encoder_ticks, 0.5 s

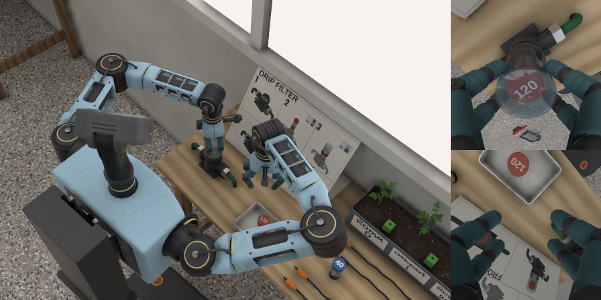R joints 118 48 -109 118 -73 84 120, 403 -155 209, 0 0 -100, -60 80 0, 50, tips 18 -33 131, 19 33 131, -19 33 131, -19 -33 131. L joints 88 32 -91 104 -92 89 -58, 444 79 133, 0 0 -100, -64 -77 0, 38, tips 19 27 130, 19 -28 131, -19 -27 130, -19 27 131. Torso joints 661. Base. Camera -250 -578 1444, 44 38 -82, 66 -75 0
3391,2592,808,3396,1221,2999,3409,50,18,-33,131,19,33,131,-19,33,131,-19,-33,131,3054,2414,1016,3226,1002,3058,1384,38,19,27,130,19,-28,131,-19,-27,130,-19,27,131,661,0,0,2048

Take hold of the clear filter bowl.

3391,2593,808,3397,1221,2999,3410,50,18,-33,131,19,33,131,-19,33,131,-19,-33,132,3053,2414,1018,3227,1002,3059,538,23,18,15,127,19,-5,124,-19,-6,124,-19,5,124,661,0,0,2048
